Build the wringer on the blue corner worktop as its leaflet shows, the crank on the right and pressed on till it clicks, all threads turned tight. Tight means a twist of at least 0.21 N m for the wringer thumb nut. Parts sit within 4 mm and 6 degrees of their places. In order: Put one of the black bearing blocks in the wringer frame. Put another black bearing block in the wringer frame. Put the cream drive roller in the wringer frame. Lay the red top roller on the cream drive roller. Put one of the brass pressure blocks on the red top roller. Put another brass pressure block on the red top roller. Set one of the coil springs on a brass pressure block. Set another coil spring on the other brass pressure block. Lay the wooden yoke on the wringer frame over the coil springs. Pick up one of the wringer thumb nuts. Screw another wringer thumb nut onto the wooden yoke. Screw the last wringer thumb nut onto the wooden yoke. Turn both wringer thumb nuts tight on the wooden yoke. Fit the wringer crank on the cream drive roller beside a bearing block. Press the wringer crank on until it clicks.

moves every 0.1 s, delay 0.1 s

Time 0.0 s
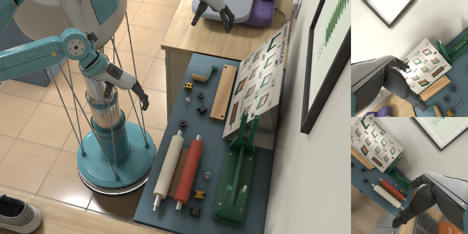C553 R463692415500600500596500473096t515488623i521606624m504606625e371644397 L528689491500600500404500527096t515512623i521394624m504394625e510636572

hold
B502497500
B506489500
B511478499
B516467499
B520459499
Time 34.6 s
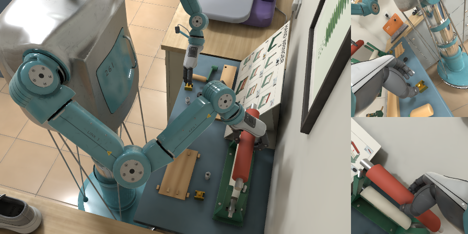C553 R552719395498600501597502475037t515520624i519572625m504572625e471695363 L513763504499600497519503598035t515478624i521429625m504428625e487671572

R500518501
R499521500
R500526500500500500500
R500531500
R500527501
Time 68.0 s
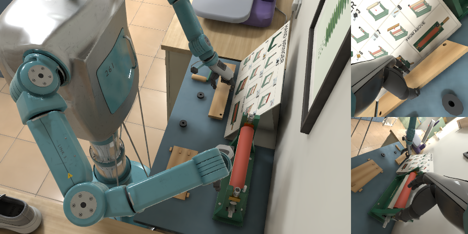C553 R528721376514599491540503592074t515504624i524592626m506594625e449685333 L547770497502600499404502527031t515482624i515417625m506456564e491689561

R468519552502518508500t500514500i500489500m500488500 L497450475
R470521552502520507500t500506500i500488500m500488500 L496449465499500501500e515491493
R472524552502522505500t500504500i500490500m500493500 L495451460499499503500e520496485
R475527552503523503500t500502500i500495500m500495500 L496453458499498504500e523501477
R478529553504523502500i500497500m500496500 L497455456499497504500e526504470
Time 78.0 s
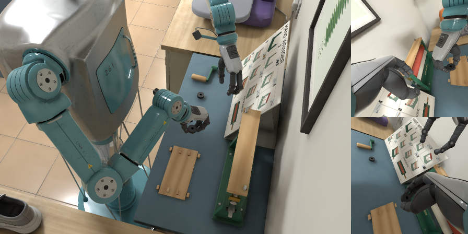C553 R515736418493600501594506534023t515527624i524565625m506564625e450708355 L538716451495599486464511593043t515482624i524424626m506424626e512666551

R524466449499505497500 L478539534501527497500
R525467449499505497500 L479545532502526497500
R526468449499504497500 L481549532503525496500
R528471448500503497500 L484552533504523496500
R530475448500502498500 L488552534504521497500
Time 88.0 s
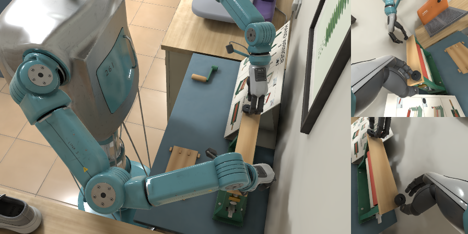C553 R550718361499600500592501540039t508516624i524571625m507570625e460687343 L556718431500600500487500599038t515477624i524422626m506427625e525660520

R474500520501497499500t508508500 L473501482500493501500i500509499
R478500499500497499500t507510500 L497500481500493500500i500503499m500505499
R488501478500497500500t501503500 L519501483500493500500i499500500m500502500
R505502468501497501500t499500500 L532501495500492501500i500499500
R518502467500498501500 L533500511500492500500
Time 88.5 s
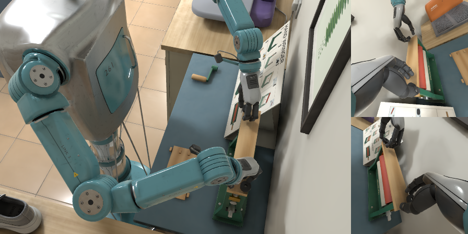C553 R543718360501600501589499546037t516524624i524573626m508579626e455689339 L556718425498600501473499596040t521484625i523430625m506430625e526660514

R524502482499498501500m498490499 L522500522500492499500t493492499
R523502501499497501500i499493499m499496500 L500501522500493500500t496493499
R509500522500497500500m500499500 L478500513500493499500t499498500e497490523
R493498532500497499500i500499500 L467499500500492499500
R479499527500497499500i500501500m500501500 L468500484500493501500
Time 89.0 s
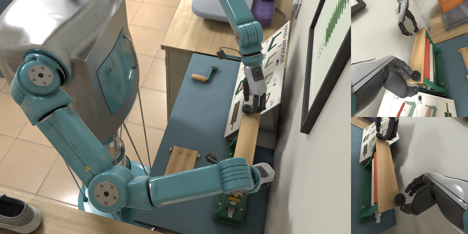C553 R550718362500600500586500550037t508518624i524570625m506570625e461687343 L555718431501600500459500591037t514477624i524422626m506427626e525657522

R472500518500497500500t509506500i500501500m500501500e480507488 L479501475500493501500t501500500i500508499
R479500496500497500500t508508499 L502501480500493501500
R492500476501497500500t502502500 L524501489500492500500i500501500
R509501469501497501500t499500500 L532501505500492500500i500499500
R522502469499498501500m499495499 L528500521500493500500
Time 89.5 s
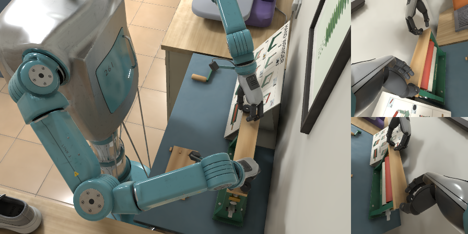C553 R544718360500600501583499556038t516523624i525573626m507579627e456687339 L557718425499600500447499585038t523483625i524430625m506429625e526658514

R525502485499498501500m499490498 L515501528500492499500t491494499
R522502504499498500500i498492499m500496499 L495501521500492500500t493492499e497495522
R507500523500497500500i499497500m500499500 L476500506500493500500t499498500
R490498531500497499500m500501500 L469498490500493499500t501500500
R476499524500497499500i500501500 L474501475500493500500i500504500
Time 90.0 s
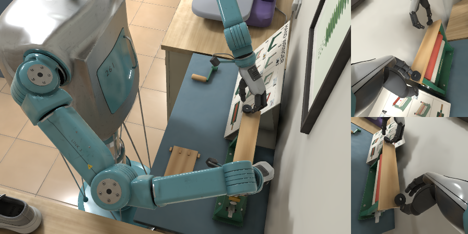C553 R550719362500600500580500560038t508517624i524570625m506570625e463685343 L555718431500600500435500576037t514476624i524423626m506427626e525657521

R470500514500497500500t509507500 L487501470500493501500i499508499
R479500493500497500500t507509500 L508500482501493501500i500503500
R494501476501497501500t502502500 L525500497500493500500i500501500
R513501470501497501500t499500500 L528501514500492500500i500499500e500498504
R526501472499498500500 L522501528500492500500e499496518
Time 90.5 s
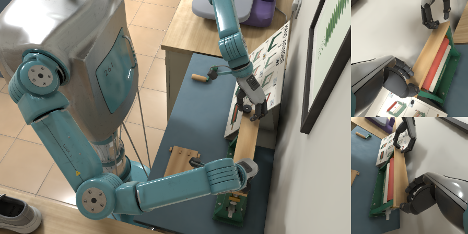C553 R544718360500600501576499565038t516523624i524573626m507579627e458686340 L557718425498600500425499566037t522482625i524430625m506429625e526658513

R527501488499498500500m499490498 L508501530500492499500t493495499
R521501507499497501500i498492499m500497499 L489501519500492499500t494492499
R504500523499497500500i500497500 L475501499501492500500t499498500
R486499529499497499500i500499500m500501500 L473500481500493500500
R473501521500497500500 L481500468500494501500
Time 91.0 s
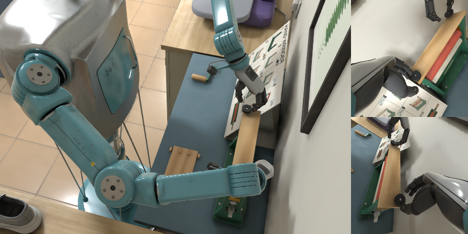C553 R550718363500600499573501569038t507517624i524570625m506570625e464684344 L554718430500600500416500554036t514477624i524423626m506428626e526658516

R469501510501497500500t509506500 L495500468500493501500i500507499
R481499491501497500500t507508499 L513500485500492500500i500502500
R497500476501497500500t502502500 L526500504500492500500e500497495
R516501473500497501500t499500500 L523501522500493500500
R528501475499498501500 L513501533500493499500
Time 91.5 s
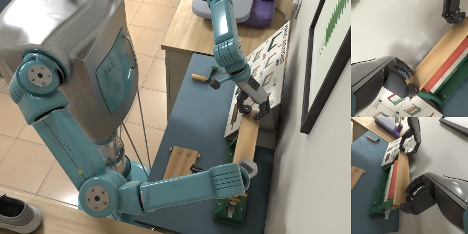C553 R544718359500600501568499574038t516523624i525573626m507579626e461685341 L558718426498600499409499542037t522482625i524429625m506429625e526658509

R528501491499498500500i499498500m499490499 L499501531501492499500
R520502510499497500500i498492499m500496500 L484500515500492500500t494493499
R502501523500497500500m500499500 L476500491500492500500t499498500
R483499526500497500500i500499500m500501500 L479500473500493500500e501501469
R471500517500497500500i500501500 L491500465501493501500e500500460
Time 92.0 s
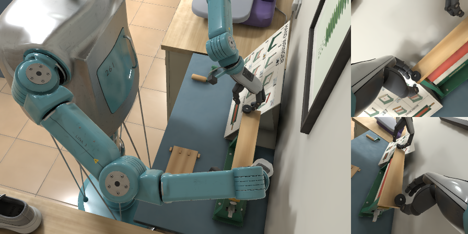C553 R549719363500600499564501577038t507517624i523570625m507570625e467683346 L554719429500600499404500527036t514477625i524424626m506427626e526659509

R468500507501497500500t509507500 L504500469500493501500i500506500e499500462
R481500489500497500500t507509500 L516500490500493500500i500501500
R500500475500497500500t502502500 L523500512500493500500
R520500475501497500500 L517500528500493500500
R530501478500498500500t499499500 L505501534500493500500
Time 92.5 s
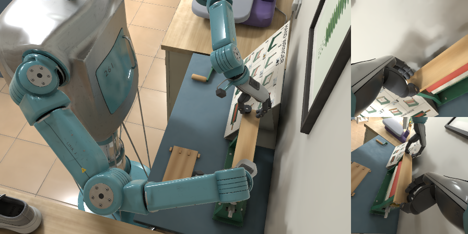C553 R544719359500600501559499581038t516524624i524574626m508579627e464683343 L559718427498600499401499515038t521482625i524429626m506429625e526659503

R522501485m498490498 L503502527501495499500t493495499
R509501493i499492499m499496499 Lt495492498
R501500497499500500500i499494499m500499500 Lt499498499
Ri500498500m501501500 L498499499500500500500
hold
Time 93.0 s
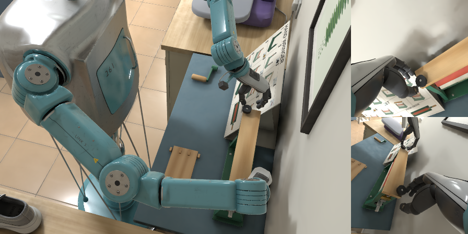C553 R550719355500600500558500581033t515523624i523572625m506570625e470679346 L559719434499600500401499510032t514476624i524429625m506430625e526659509

R501500502i500497500m500501500 L498500501t501501501
R506500509 L489500501
R509500518i500497500 L479500499
R498500525i501500500 L479501486e500498486
R482500526i500501500 L487501471
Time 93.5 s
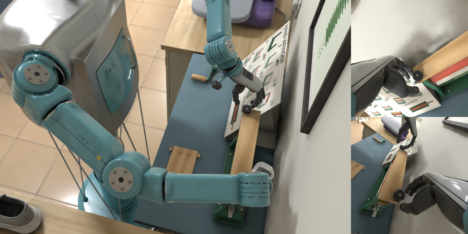C553 R551719362500600499558501581034t513521625i524569626m506571625e471680348 L554719433500600499400500509035t515477625i523425626m506430625e526659508

R470500515e472517481 L498500464
R467500504t510508500 L507500470i500507499
R481500488t508509499 L517500493i500502500
R501501477t502502500 L522500514
R522500476t499500500 L515501529i500499500
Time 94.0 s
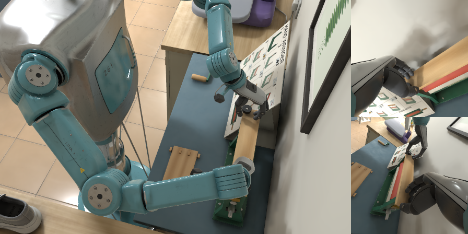C553 R541719361500600500558500582034t517524624i524570626m507576626e461684341 L559719425499600500401499510034t516478625i524430626m506429625e525659500

R532500479 L502501533
R528501494m499491498 L491501527t492494499
R518501512i499492499 L481501509t495492498
R499500523i500497499m500499500 L479500486t499498499e500499487
R481499524i500500499m500501500 L485499470e500497470
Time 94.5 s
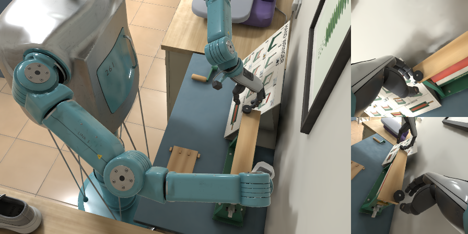C553 R552719362500600500558500581033t513522624i524570625m506570625e471679348 L554719432500600499400500509034t514476624i523426626m506430625e526659508

R470501515i500501500 L498499465
R468501505t509507500 L508500470i500507499
R482499488t507508500 L517500492i500502500
R501500476t502502500 L522500514
R520500476t499500500 L515501529
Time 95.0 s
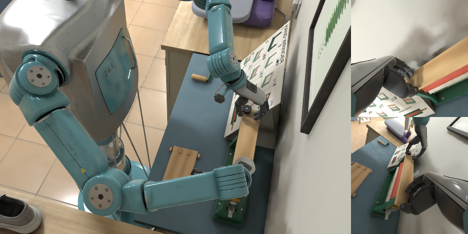C553 R541719361500600500558500582035t516524624i524571625m508576626e461685342 L559719424499600500401499510034t516478624i524430625m506429625e525660500

R531501480m499494499 L502501534t499499500
R528501494m499490499 L491501528t493494500
R519501511i498492499m500496500 L481501510t495492499e500497510
R500500523i499497500m500499500 L479500486t499498500
R481500525m500501500 L485499470
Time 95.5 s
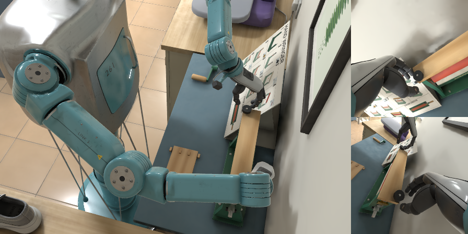C553 R552719362500600500558500582033t513522624i524570625m507570625e471680348 L554719433500600500400500510034t514476624i523426626m506430625e526659508

R470501515t502501500i500501500 L497500464t501501500
R468501505t510506500 L508500470i500506499
R482499488t508509500 L517500492
R501500476t502502500 L522500514i500500499
R520501476 L515501529i500499500e503496527
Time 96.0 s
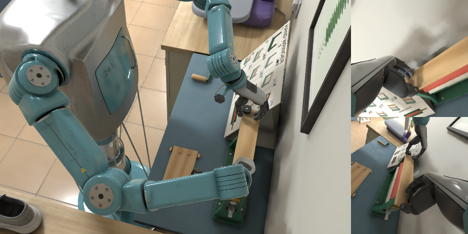C553 R541719361500600500558500582035t517524625i524571625m508576626e461685342 L559719424499600500401499510033t516478624i524430625m506429625e525660500

R531501479t499499500 L502501534
R528501494m498490498 L491501527t492494499
R519501512i498492499m499497499 L481501510t494492499
R500500523t499500500i500497500 L479500487t499498500
R481499524m500501500e479518487 L485500470
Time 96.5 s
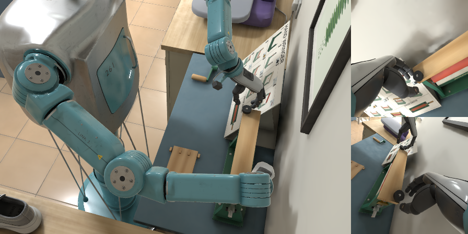C553 R552719362500600500558500581033t513522625i523570625m506570625e471680348 L554719433500600499400500510034t514477624i524426626m506430625e526660508

R470500515e471518480 L497500464i500503500
R468501505t509506500 L508500470i500506499
R482500489t508508499 L518500493i500502500
R501500476t502502500 L522500514
R521500476 L515501529e503495527
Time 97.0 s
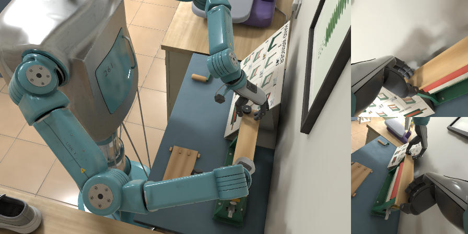C553 R541719361500600500558500582035t517523624i524570625m507576626e461684341 L559719424499600500401499510034t516478625i524429625m506429625e525660500

R531501479t498499500 L502501534
R528501494m499490498 L491501528t492494499
R519501511i498492499m500497500 L481501510t494492499
R499500523 L479500486t499498500
R481499525i499500500m500501500 L485499470t501500500
